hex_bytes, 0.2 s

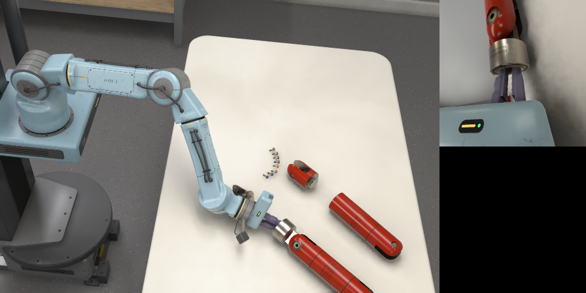R 242 1289 879, 91 24 -33, -33 91 -25, 8. Base. Camera 1317, 5 74 67, 100 -6 0

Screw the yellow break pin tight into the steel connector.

7FF7F67F671A7EA670ECA800800800
